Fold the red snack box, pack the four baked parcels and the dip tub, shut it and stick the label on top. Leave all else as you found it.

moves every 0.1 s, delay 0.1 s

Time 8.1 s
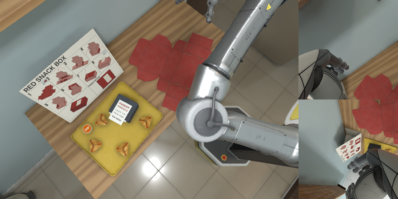C575 R567618414420442487449578464104t509490633i525612635m506613635r489613631e703652417 L539619360500600500571500429104t509510633i525388635m506387635r489387631e531604264

R473539530417515497500
R476554524419514496500
R479565516422513496500
R483571506426513495500e478530481
R486573496431513495500e479526481
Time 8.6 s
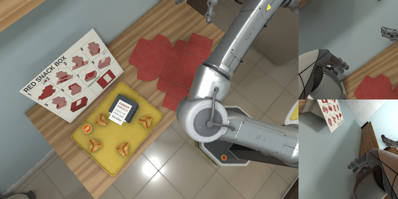C575 R553641432425495566435485425104t509490633i525612635m506613635r489613631e691669410 L539619360500600500571500429104t509510633i525388635m506387635r489387631e531604263

R489571487437514494500e481522482
R492567480444514494500e482520483
R495560475451513493500e484517484
R497551475458512493500e486514486
R499540476465511494500e487511488
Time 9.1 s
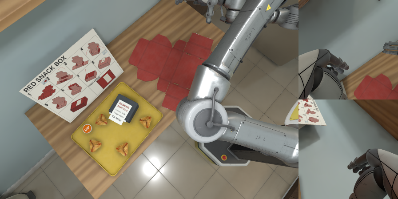C575 R548680425443568545420440489104t509490633i525612635m506613635r489613631e683681401 L539619360500600500571500429104t509510633i525388635m506387635r489387631e531604263

R500531478473509495500e490508490
R500521482480507496500e491505493
R501512488487505497500
R501505493494502498500
hold
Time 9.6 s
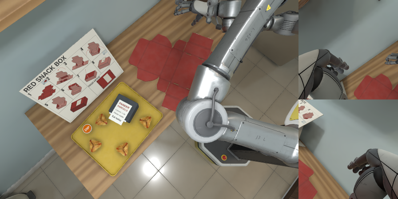C575 R548696414453587517417451527104t509490633i525612635m506613635r489613631e679685396 L539619360500600500571500429104t509510633i525388635m506387635r489387631e531604263

R501499499500500500500
hold
hold
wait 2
R503498500
R503497500
